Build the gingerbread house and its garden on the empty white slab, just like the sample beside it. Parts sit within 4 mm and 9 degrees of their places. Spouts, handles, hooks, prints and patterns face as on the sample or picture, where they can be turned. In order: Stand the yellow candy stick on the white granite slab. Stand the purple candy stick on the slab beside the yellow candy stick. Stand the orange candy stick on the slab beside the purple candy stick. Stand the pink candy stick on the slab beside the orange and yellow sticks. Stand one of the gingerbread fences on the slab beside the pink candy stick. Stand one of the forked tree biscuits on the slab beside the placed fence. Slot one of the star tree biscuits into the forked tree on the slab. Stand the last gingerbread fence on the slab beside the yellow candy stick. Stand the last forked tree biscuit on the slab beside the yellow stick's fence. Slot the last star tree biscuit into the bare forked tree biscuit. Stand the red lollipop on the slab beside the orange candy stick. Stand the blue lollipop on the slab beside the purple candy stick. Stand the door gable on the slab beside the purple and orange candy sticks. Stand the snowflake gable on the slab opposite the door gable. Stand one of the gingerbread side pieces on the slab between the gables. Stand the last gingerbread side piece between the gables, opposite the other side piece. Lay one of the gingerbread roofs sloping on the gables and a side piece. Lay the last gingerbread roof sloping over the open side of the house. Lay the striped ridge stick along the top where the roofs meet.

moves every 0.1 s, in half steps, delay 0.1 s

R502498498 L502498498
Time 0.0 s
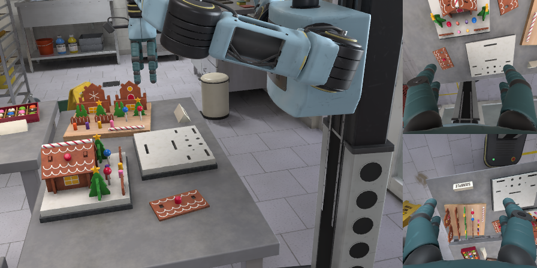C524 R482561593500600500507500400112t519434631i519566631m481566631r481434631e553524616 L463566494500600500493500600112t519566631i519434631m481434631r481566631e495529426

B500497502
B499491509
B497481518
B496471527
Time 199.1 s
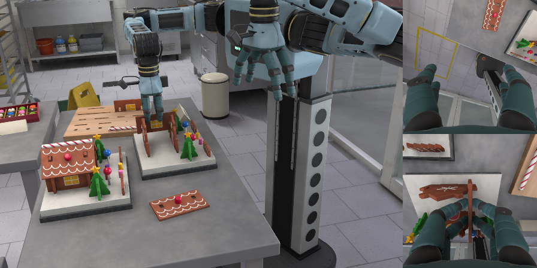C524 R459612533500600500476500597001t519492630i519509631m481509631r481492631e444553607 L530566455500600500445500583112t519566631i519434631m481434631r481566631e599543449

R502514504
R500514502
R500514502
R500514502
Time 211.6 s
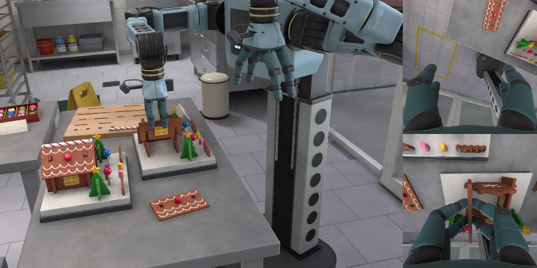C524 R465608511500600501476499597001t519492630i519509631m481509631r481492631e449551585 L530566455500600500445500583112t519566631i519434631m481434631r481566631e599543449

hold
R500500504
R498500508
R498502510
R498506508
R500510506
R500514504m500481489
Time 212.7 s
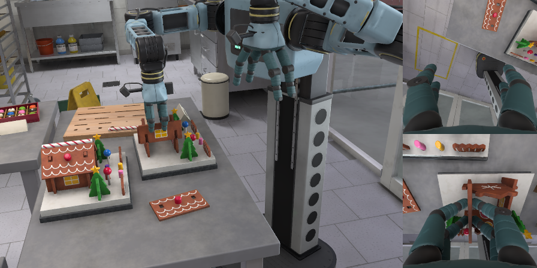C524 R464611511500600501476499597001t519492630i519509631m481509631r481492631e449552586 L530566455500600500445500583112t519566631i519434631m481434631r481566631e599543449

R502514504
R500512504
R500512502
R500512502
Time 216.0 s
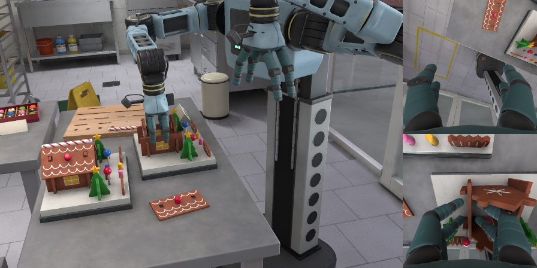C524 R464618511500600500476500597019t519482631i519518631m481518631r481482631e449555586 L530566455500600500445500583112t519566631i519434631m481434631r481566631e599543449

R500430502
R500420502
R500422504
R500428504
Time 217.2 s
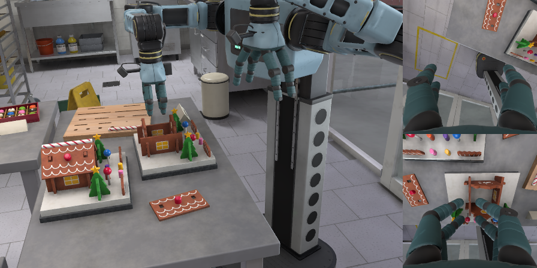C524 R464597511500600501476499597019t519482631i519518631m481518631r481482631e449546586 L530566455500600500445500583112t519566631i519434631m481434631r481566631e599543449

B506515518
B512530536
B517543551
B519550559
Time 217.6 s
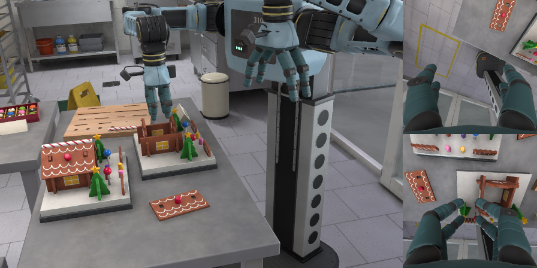C524 R470597499500600500470500595019t519482631i519518631m481518631r481482631e449546575 L539565447500600499439501579112t519566631i519434631m481434631r481566631e606543445

B519549558
B516541549
B511527534
B504512515
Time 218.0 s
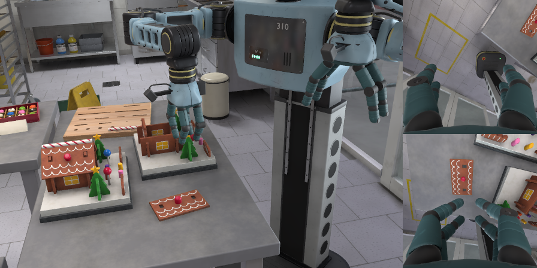C524 R489597463499600501455499589019t519482631i519518631m481518631r481482631e455546537 L566566422500600501428499569112t519566631i519434631m481434631r481566631e631543434

hold
hold
hold
hold
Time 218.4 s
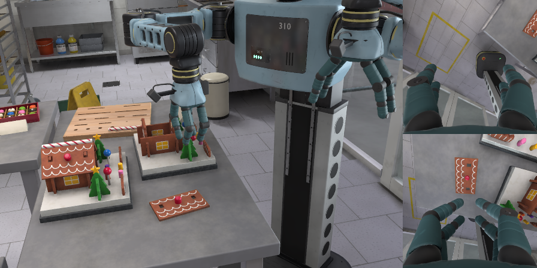C524 R489597464500600500454500589019t519482631i519518631m481518631r481482631e457546532 L566565424500600499427501568112t519566631i519434631m481434631r481566631e635543433

hold
hold
hold
hold
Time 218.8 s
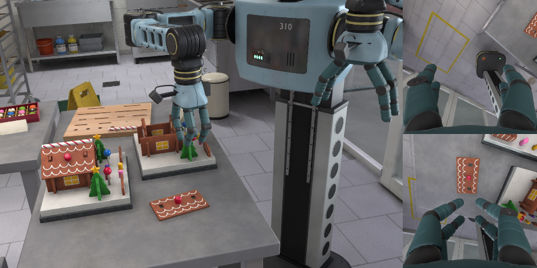C524 R490597462500600501454499589019t519482631i519518631m481518631r481482631e457546531 L567566422500600500427500568112t519566631i519434631m481434631r481566631e636543433

hold
hold
R500500502t500499500i500502500m500502500r500499500
R494510498500500498500t500492500i500509500m500509500r500492500
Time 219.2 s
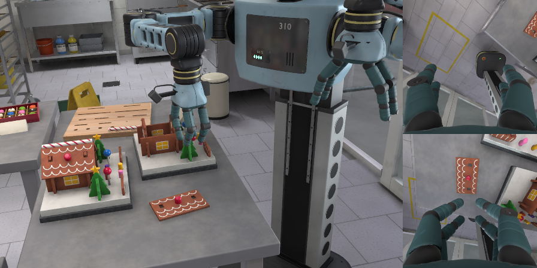C524 R490597462500600501454499589020t519482631i519518631m481518631r481482631e457546531 L567566422500600500427500568112t519566631i519434631m481434631r481566631e636543433

R488524496502502496500i500508500m500508500
R480550488504504492500
R476574484504506488500
R474600484506506484500
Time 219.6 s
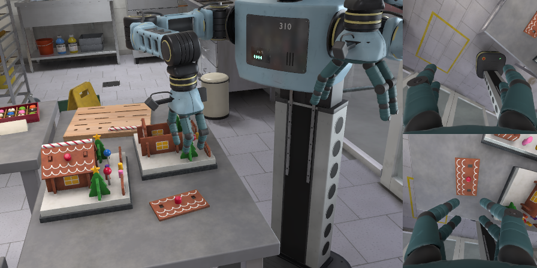C524 R488602461503600502455499589035t519474631i519525631m481525631r481475631e457548531 L567566423500600500427500568112t519566631i519434631m481434631r481566631e635543433

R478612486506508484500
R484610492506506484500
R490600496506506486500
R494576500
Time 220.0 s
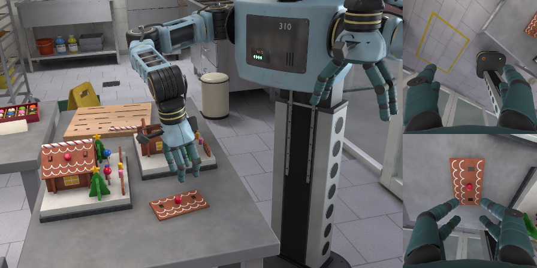C524 R485619458512599506458500591036t519474631i519526631m481526631r481474631e459557530 L567566422500600500427500568112t519566631i519434631m481434631r481566631e635543433

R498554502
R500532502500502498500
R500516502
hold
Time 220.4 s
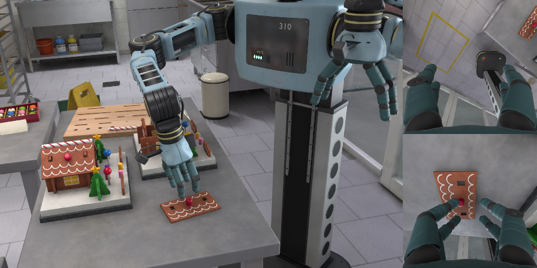C524 R484628458515599507460499592036t519474631i519526631m481526631r481474631e460562529 L567566423500600500427500568112t519566631i519434631m481434631r481566631e636543433

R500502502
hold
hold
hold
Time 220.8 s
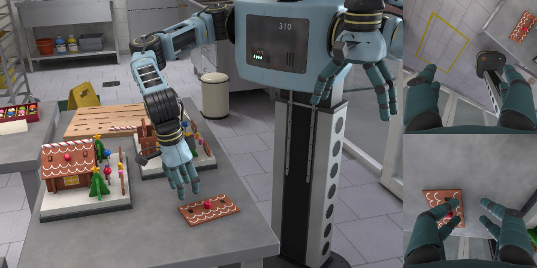C524 R484629458516599507460500592036t519474631i519526631m481526631r481474631e461563529 L567566423500600500427500568112t519566631i519434631m481434631r481566631e636543433

R508490500
R518482496
R544476486498498500500
R564480479
R574488477
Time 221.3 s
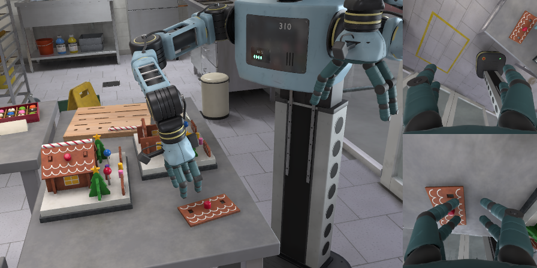C524 R487627457516599507460500592036t519474631i519526631m481526631r481474631e461562527 L567566423500600500427500568112t519566631i519434631m481434631r481566631e636543433

R566498481
R546510490
R524518496
R508518500
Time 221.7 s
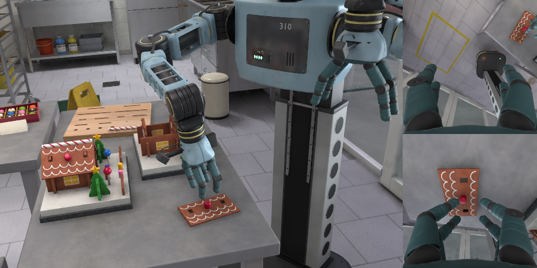C524 R497626453515599507459500591036t519474631i519526631m481526631r481474631e466562522 L567566422500600500427500568112t519566631i519434631m481434631r481566631e635543433

R502514502
hold
hold
hold
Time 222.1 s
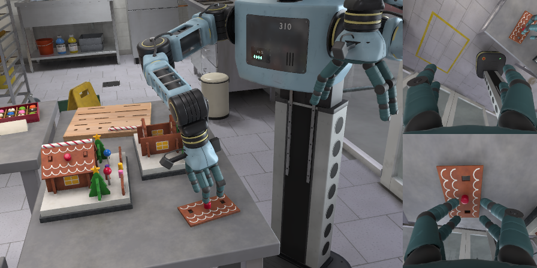C524 R499629453516599507459500591036t519474631i519526631m481526631r481474631e467563522 L567566423500600500427500568112t519566631i519434631m481434631r481566631e635543433

hold
R508488500
R518482496500498500500
R522486494
R520500496
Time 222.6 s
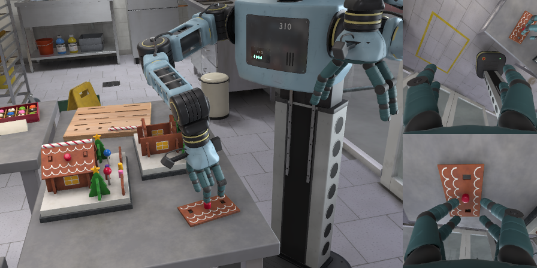C524 R500628453516599507459500591036t519474631i519526631m481526631r481474631e468563521 L567566423500600500427500568112t519566631i519434631m481434631r481566631e635543433

R512508498
R506510502
R502506502
R500504504
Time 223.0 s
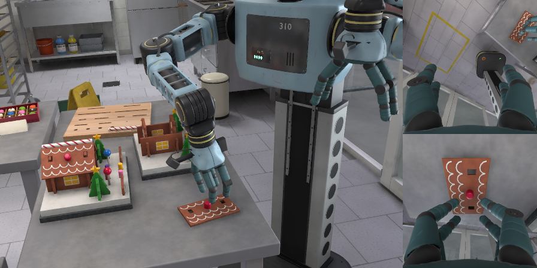C524 R502628452515599507459500591036t519474631i519526631m481526631r481474631e469563520 L567566422500600500427500568112t519566631i519434631m481434631r481566631e635543433

hold
hold
hold
R500514502t500504500i500494500m500495500r500506500
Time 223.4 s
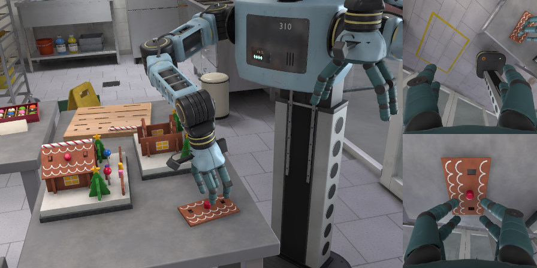C524 R502629452515599507459500591036t519474631i519526631m481526631r481474631e469564520 L567566423500600500427500568112t519566631i519434631m481434631r481566631e635543433

R500526502
R500532502500500502500t500504500i500494500m500495500
R500528502t500504500i500494500m500495500r500506500
R500518504t500504500i500494500m500495500r500506500
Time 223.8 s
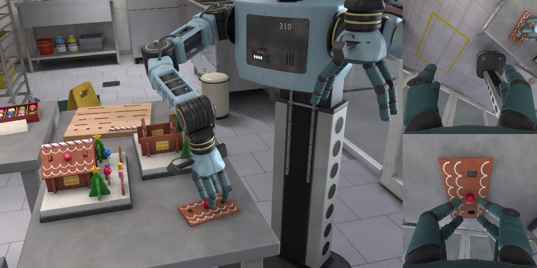C524 R502633452515599507458500591026t519478631i519520631m481521631r481480631e470565520 L567566423500600500427500568112t519566631i519434631m481434631r481566631e635543433

Rt500504500i500494500m500495500r500506500
Rt500504500i500494500m500495500r500506500
Rt500504500i500494500m500495500r500506500
Rt500504500i500494500m500495500r500506500
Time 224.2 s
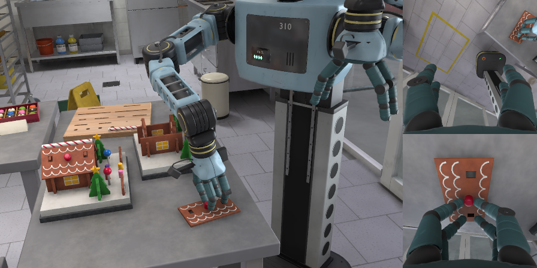C524 R502634452515599507459500591014t519483631i519513631m481515631r481487631e470566520 L567566423500600500427500568112t519566631i519434631m481434631r481566631e635543433

Rt500499500i500499500m500495500r500506500
Rm500495500r500506500
Rm500495500r500505500
Rm500495500
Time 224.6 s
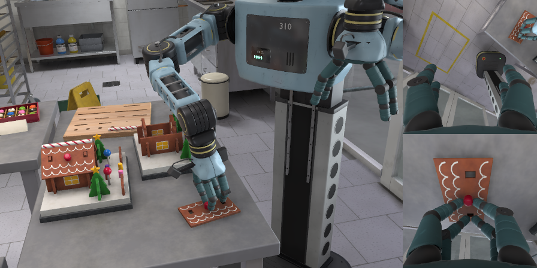C524 R502634452514599507459500591014t519482631i519512632m481510631r481494631e470566520 L567566423500600500427500568112t519566631i519434631m481434631r481566631e635543433

Rt500501500i500498499m500499499r500502499
Rt500506498i500491496m500492496r500509495
Rt500511496i500484493m500485492r500516491
Rt500513495i500480490m500481490r500519489
R500498502i500481491
R500494502
R500490502m500483491
R500482502
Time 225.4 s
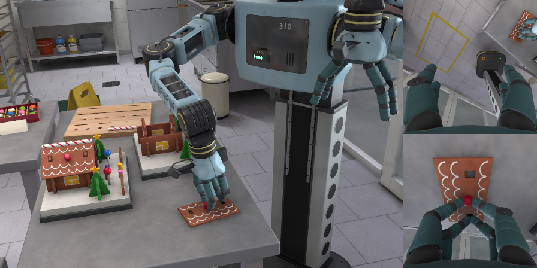C524 R502634452515599507459500591010t519484630i519510631m481507630r481496630e470566520 L567566423500600500427500568112t519566631i519434631m481434631r481566631e635543433

R500474504
R500454504504502500500
R500432504508502502500
R498402506512504502500
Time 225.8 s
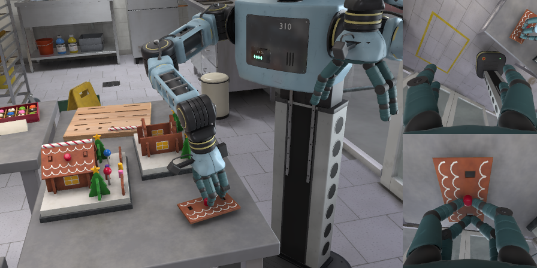C524 R502631452515599507459499591010t519484630i519510631m481507630r481496630e470564520 L567566423500600500427500568112t519566631i519434631m481434631r481566631e635543433

R496378510516504504500
R492362518518504504500
R490356524518504504500
R486358532520504506500
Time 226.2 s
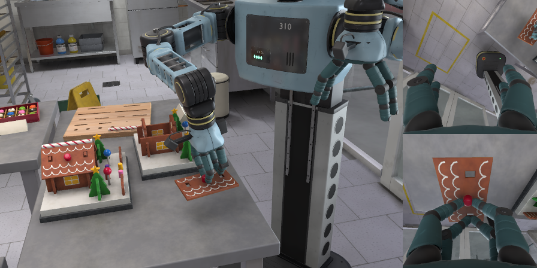C524 R501613453513598514461492592010t519484630i519510631m481507630r481496630e470556518 L567566422500600500427500568112t519566631i519434631m481434631r481566631e635543433

R482360538520504506500e504416502
R478362546520504506500e504398508
R473366554520506506500e502386520
R469370564520506506500e502384530
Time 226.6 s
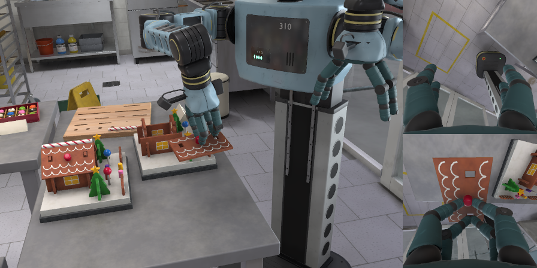C524 R499591458511597524464481591010t519484630i519510631m481507630r481496630e470543518 L567566422500600500427500568112t519566631i519434631m481434631r481566631e635543433

R463376572520506506500e504386538
R457386582520504506500e502392552
R451396592520504506500e501396562
R447416604520504506500e497404576
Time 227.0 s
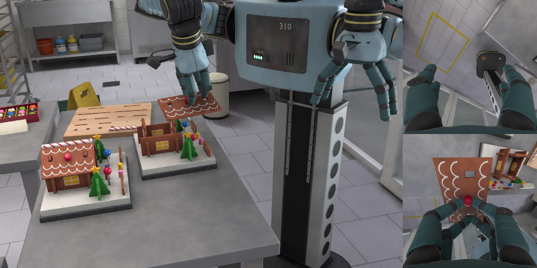C524 R493571469508594534467471590010t519484630i519510631m481507630r481496630e469524525 L567566423500600500427500568112t519566631i519434631m481434631r481566631e635543433

R441436615520506506500e495414584
R437472623520506506500e481440588
R437506623520506506500e467470586
R441548613522506506500e459498570
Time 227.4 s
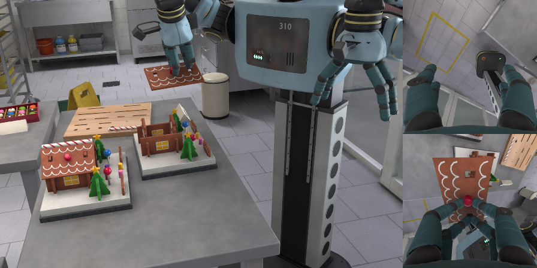C524 R484560486506590543471460587010t519484630i519510631m481507630r481496630e468510538 L567566423500600500427500568112t519566631i519434631m481434631r481566631e635543433

R449582598520504506500
R459608578520504508500
R469626562520504508500
R478634546520504508500
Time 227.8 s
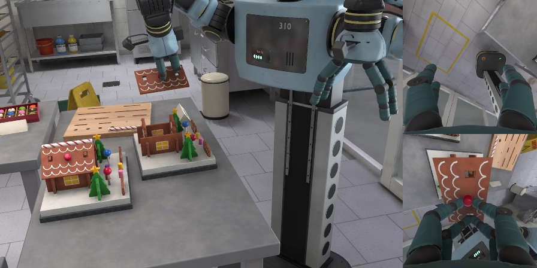C524 R475570503504585552475450583010t519484630i519510631m481507630r481496630e461511549 L567566423500600500427500568112t519566631i519434631m481434631r481566631e636543433

R486638532518504508500
R492634522516502508500
R496626514514502508500
R498600508510502506500
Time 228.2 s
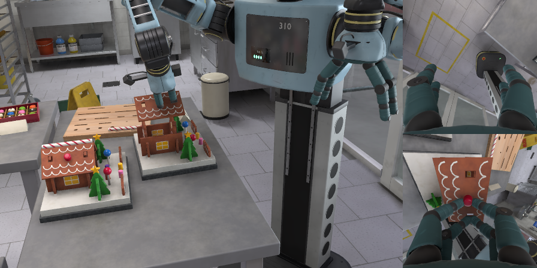C524 R472592509502579562479440577010t519484630i519510631m481507630r481496630e457520545 L567566423500600500427500568112t519566631i519434631m481434631r481566631e636543433

R500574504506502504500
R500544504
R500524504
R500510504
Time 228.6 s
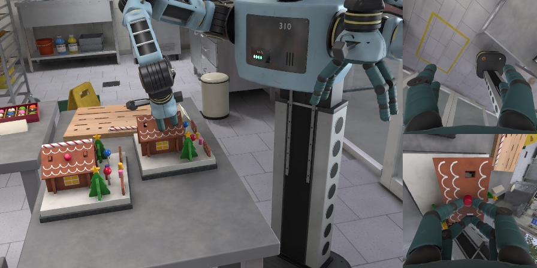C524 R472606509501575566481435574010t519484630i519510631m481507630r481496630e457527539 L567566422500600500427500568112t519566631i519434631m481434631r481566631e636543433

R500504502
R500502502
hold
hold
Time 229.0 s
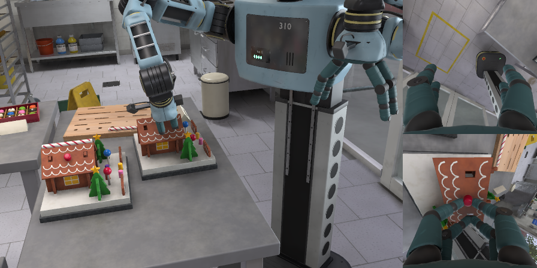C524 R472607510501575566481436574010t519484630i519510631m481507630r481496630e457528539 L567566423500600500427500568112t519566631i519434631m481434631r481566631e636543433

hold
R500498504
R498496506
R496494510500498500500
R496492512
R496492514500496500500
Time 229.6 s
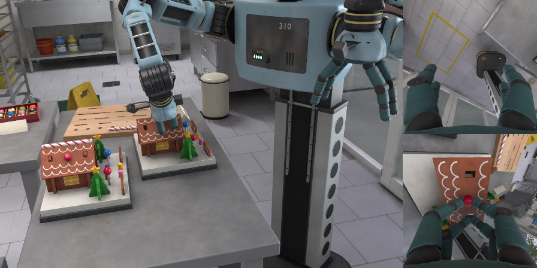C524 R472607510501576566481436574010t519484630i519510631m481507630r481496630e456528539 L567566423500600500427500568112t519566631i519434631m481434631r481566631e636543433

R496494512
R496498510
R498502508
R498504508
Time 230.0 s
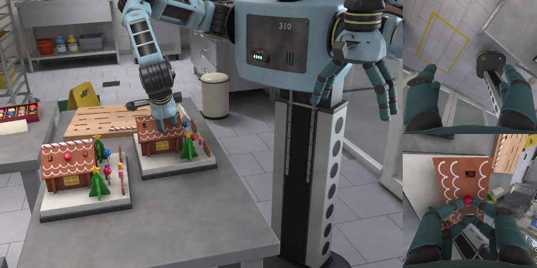C524 R471606512500575566480436574010t519484630i519510631m481507630r481496630e456527541 L567566423500600500427500568112t519566631i519434631m481434631r481566631e636543433

R498506508
R498506508
R500506510
R500508510
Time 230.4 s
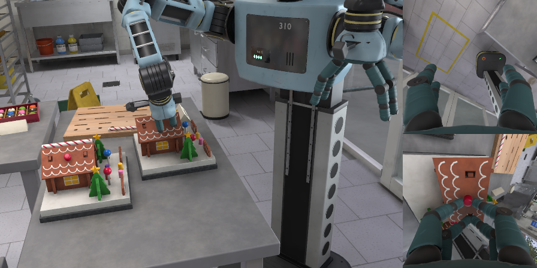C524 R471607512500575566480436574010t519484630i519510631m481507630r481496630e456527541 L567566423500600500427500568112t519566631i519434631m481434631r481566631e636543433

hold
R500504506
hold
hold
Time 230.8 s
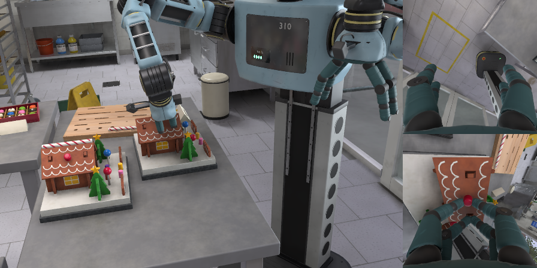C524 R471608513500575566480436574010t519484630i519510631m481507630r481496630e455528541 L567566423500600500427500568112t519566631i519434631m481434631r481566631e636543433

hold
Rt500507498i500489496m500489495r500511495
Rt500501499i500498499m500498499r500502499
Rt500498500i500502500m500502500r500498500
Rt500496500i500504500m500504500r500496500
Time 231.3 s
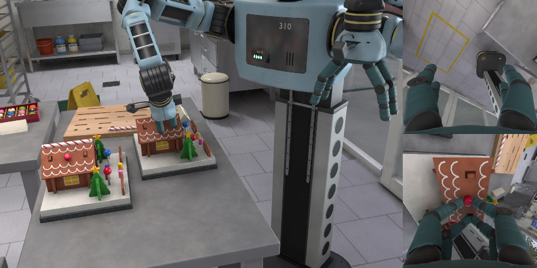C524 R471608513500575566480436574012t519483630i519511631m481508631r481495631e455528542 L567566423500600500427500568112t519566631i519434631m481434631r481566631e636543433

Rt500492500i500510500m500511500r500489500
Rt500487500i500514500m500516500r500481500
Rt500493500m500514500r500483500
Rt500499500
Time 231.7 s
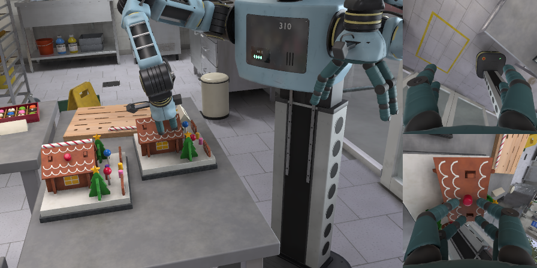C524 R471608513500575566480436574033t519472631i519522631m481520631r481482631e455528542 L567566423500600500427500568112t519566631i519434631m481434631r481566631e636543433

hold
hold
Rr500499500
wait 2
R500498502
R500498500
R500494498
